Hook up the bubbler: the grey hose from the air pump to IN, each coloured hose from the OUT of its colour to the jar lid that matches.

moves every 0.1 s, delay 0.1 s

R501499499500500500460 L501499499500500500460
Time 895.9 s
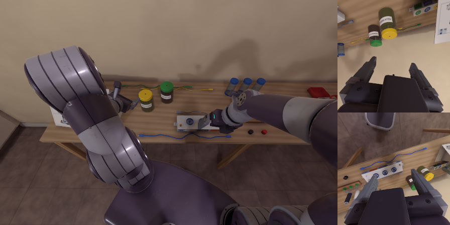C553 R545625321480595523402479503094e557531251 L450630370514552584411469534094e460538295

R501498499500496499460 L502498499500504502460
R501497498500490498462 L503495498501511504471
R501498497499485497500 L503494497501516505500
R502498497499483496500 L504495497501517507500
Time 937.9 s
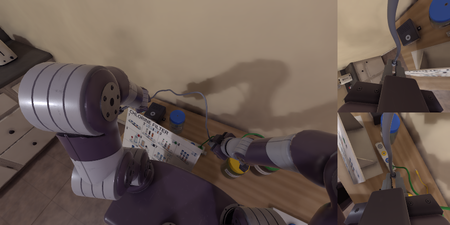C553 R550646314485586549569474568013e559536252 L466633359482581556531559425013e472534280

hold
hold
hold
hold
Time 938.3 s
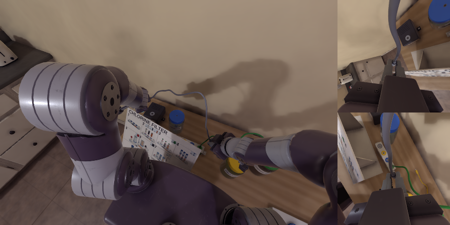C553 R549646315484586549569474568013e557536253 L465632360482581556531559425013e471534281

hold
hold
R488501510499495506500 L502508512497504495500
R473502522498491511500 L504517525494507489500
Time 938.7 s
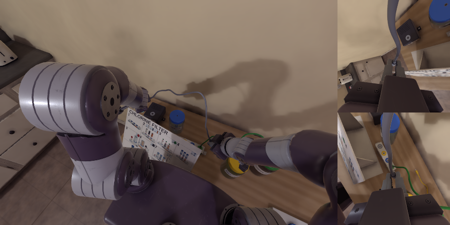C553 R550646315484586549569474568013e557536253 L465632360482581556531559425013e471534281

R466504530498490513500 L503521531493507486500
R464504532499491512500 L503520530493507485500
R465504529500493511500 L503517524493507485500
R468505525501494510500 L504515518494507485500
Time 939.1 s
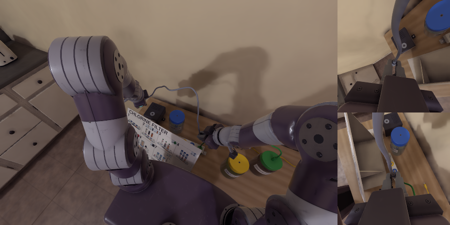C553 R537647325465583543562486577013e557538269 L466641370503587549533545417013e469534300

R472507520502495509500 L505514514495508485500
R475510517501497508500 L506513512495509486500
R479514514501498507500 L507514510494510486500
R482518512500499506500 L507516509494510486500
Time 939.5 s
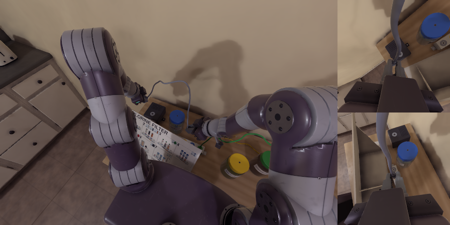C553 R524651335452578541558493581013e554544282 L469648378528588539531530410013e462540316

R485522509500499505500 L507518507494510487500
R488524506501500505500 L506520504494510487500
R491528503501501505500 L506523501493510487500
R493531502501501504500e496531519 L506526500493509487500e490520519
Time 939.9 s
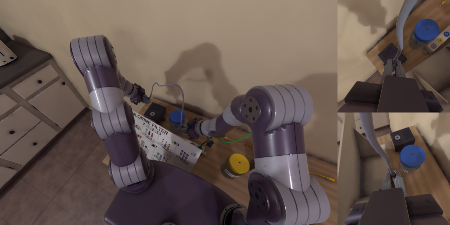C553 R517661340445574540557498582013e552554292 L472656381550583524521516404013e455550329

R495533500 L505529499494508488500e484538528
R498531499501501501500 L504530499495507489500
R499525499500501501500 L502526499496505492500
R500519498 L502519498497503494500
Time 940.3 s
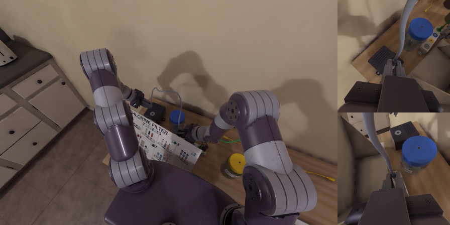C553 R515674341443571541558500582013e550566300 L474668382566574509510503401013e448566341

R501510498 L502510497
hold
R501499498
hold
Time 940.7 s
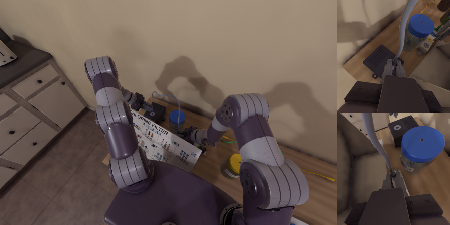C553 R515680341442571541558500581013e550571302 L474674381571571506508500400013e446573344

hold
hold
R501499499 L500498499
hold
hold
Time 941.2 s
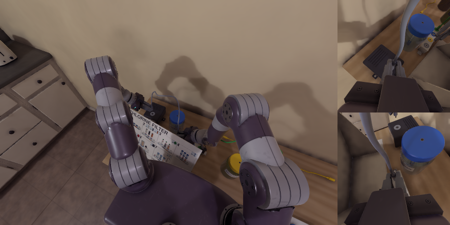C553 R515680341443571541558500581013e550571302 L474674381570571506508500400013e446573345

hold
hold
R500511502 L499511501
R499521504 L498522504
R499521503 L499522504
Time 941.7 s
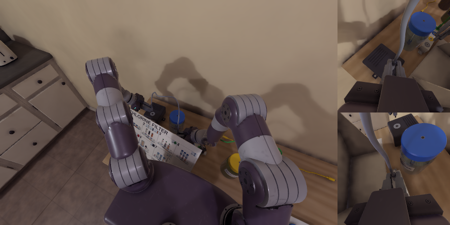C553 R515683342442571541558500581013e550573304 L474677382570571505508500400013e445574346

R500514501 L500514501
R501506498 L500506498
hold
hold
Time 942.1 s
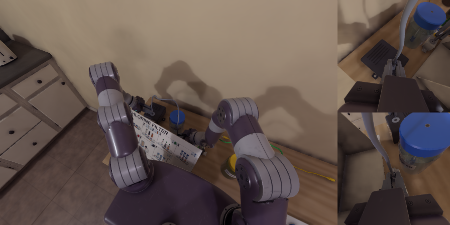C553 R515688342442571541558500581013e550580306 L473683383570571506508500400013e444580348

hold
hold
L501499499
hold
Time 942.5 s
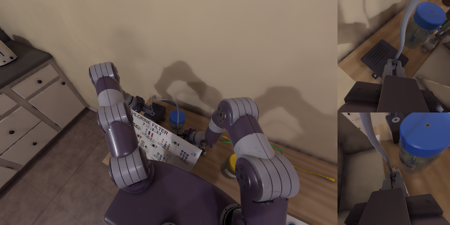C553 R515688342443571541558500581013e550580306 L473683383570571506508500400013e444580348

hold
R500501499 L501501499
R500504499 L501504499
R500507499 L501507498500500501500
R500508498500500499500 L501508497
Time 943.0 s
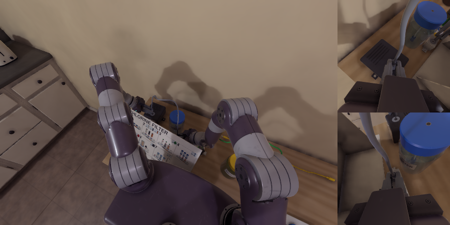C553 R514689342443571541558500581013e549580307 L474684383570571506508500400013e444581348

R501506498 L501505497500500501500
hold
hold
hold
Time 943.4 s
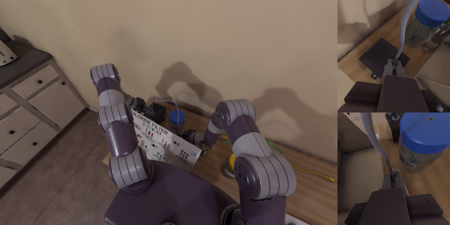C553 R514691343442570542558500581013e549582308 L474686383570571506508501400013e444583349

R501506497498500498500 L501506498499500502500
R501509496498500497500 L501509497499500503500
R501512496497500497500 L501511496
R501514495496500497500 L501513496499500503500
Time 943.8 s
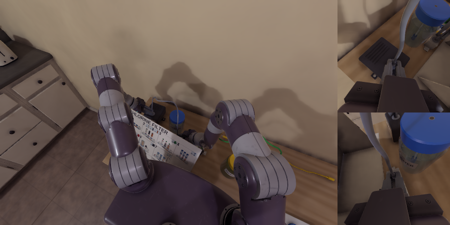C553 R514692343443571542558499581013e549583309 L473687384569572507508501400013e444583350

R502511495497500497500 L501510496498501503500
L501510496
R501511495 L502510496
R501511496 L503510496
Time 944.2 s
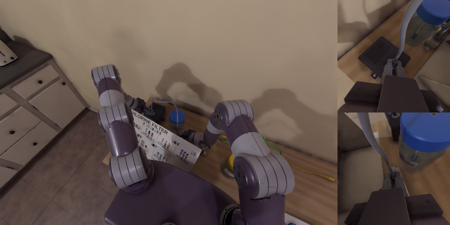C553 R514693343443571542558499581013e549584309 L473687384569572506508501400013e444584350

hold
R501509496 L502509496
R501506497498500499500 L501505497499501500500
R500502499499500501500 L501502499499501498500
R500501499 L501501499
R500501499500500500500
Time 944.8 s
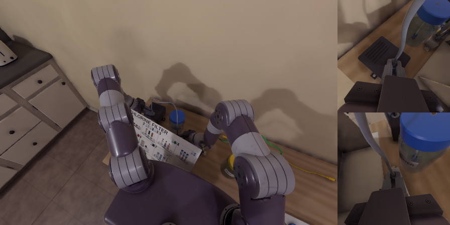C553 R514692343443571541558500581013e549584308 L473687383570571506508500400013e444584350

hold
hold
R500499499 L501499499
R500498499500500501500 L501498499500500499500
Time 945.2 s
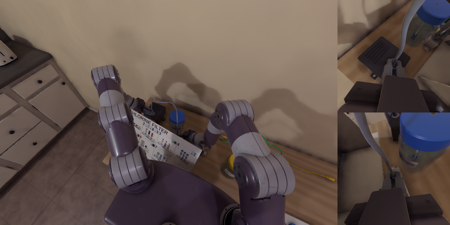C553 R514692343443571542558499581013e549584308 L473687383570571505508500400013e444584350

L501497499
hold
hold
R500498499500500500515 L501498499501500499515
L500497499
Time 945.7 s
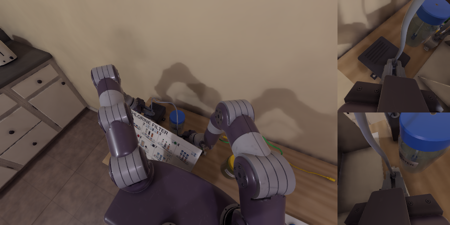C553 R514692342443571541558500581013e549583307 L473687382570571505507499400013e444584349

R501491498 L496494498500499500500
R502482498 L491490497
R504473495 L484483497
R505468495500499500516 L480477497501501500516
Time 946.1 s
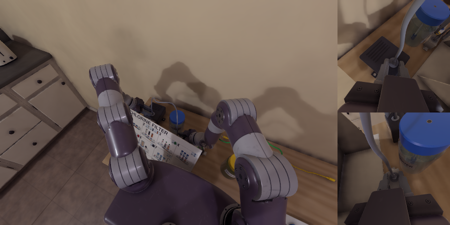C554 R515689342443571541558500581028e549580306 L471685382570571506508500400028e443582348

R505468496500500497500 L481472497502500501500
R506469497499500494500 L483468498504499503500
R510464498499500491500 L484461498506498505500
R514457498500500489500 L484454499508497507500
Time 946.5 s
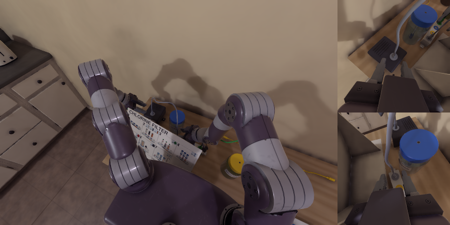C553 R517675341446574541558498581044e550566300 L463674382569572508509503400044e440573342

R518453498502500488500 L486450499509496508500
R522452499504500488500 L490449500511495509500
R526453501505501487500 L494450501512494510500
R529455502507502487500 L497453501512494511500
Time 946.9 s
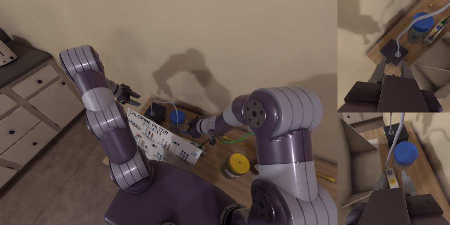C553 R524656341459580544557486581044e552548285 L457653383559577523514518403044e444555330

R532457502508502487500 L500456501513494511500
R534460501508503487500 L503459501513495511500
R536463501508505487500 L506462501514495511500
R539466501508506487500 L509464501514495511500
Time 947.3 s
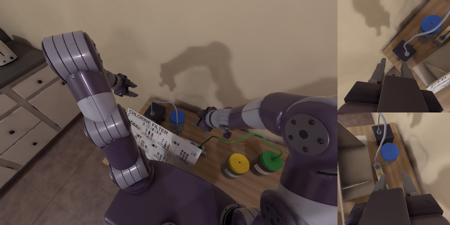C553 R537638342476581554556466576044e555537268 L456634384543580543517539410044e454540314

R544469500508507486500 L512468501514496512500
R547472499507509485500 L515471501513497512500
R548479498504510486500 L518477500511498511500
R545485497502509487500 L517484500509499509500
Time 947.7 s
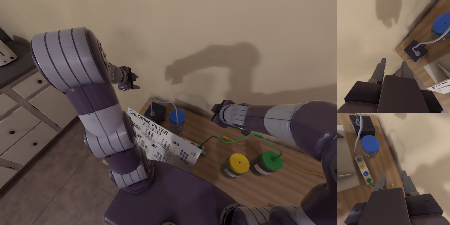C553 R555624342498577564554447565044e557533255 L461621385525575561514559421044e464532299

R528492498501506491500 L511492500505500505500
hold
R501499500
L499500499500500500500
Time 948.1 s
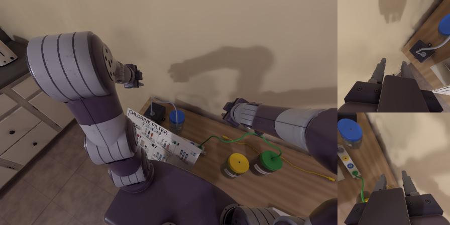C553 R567620342512575565553439559044e557532251 L465616385518572567509567426044e467531293

L500499499
hold
B501495500
B502487500
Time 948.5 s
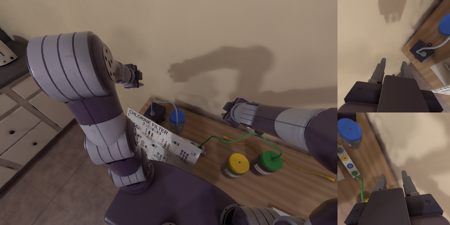C553 R567620342513575565553439559044e557532251 L465616385518572567509567426044e468531293

B503477500
B504468500
B506459499
B507452499
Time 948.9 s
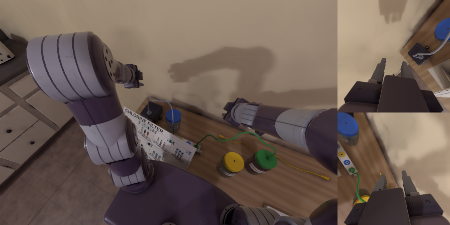C553 R568620341513575565553439559044e559532251 L466617385519572567509567426044e469531292

B508445499
B509440500
B509436500
B509433499
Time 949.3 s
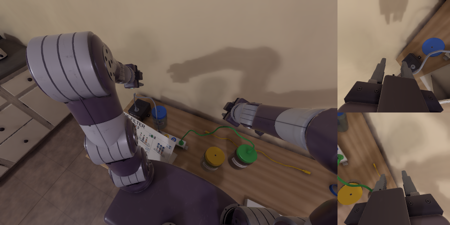C553 R567620341513575565553439559044e558532251 L466617385519572567509567426044e468531293

B510431499
B510431499
B510432499
B509434499
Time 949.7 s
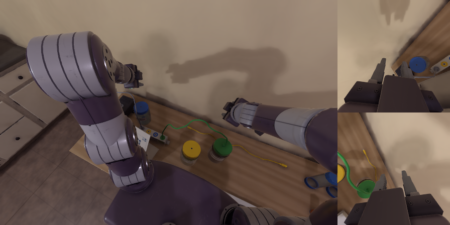C553 R567620342513575565553439559044e557532252 L465616385518572567509567426044e467531293

B509438499
B508443499
B507449500
B506457500
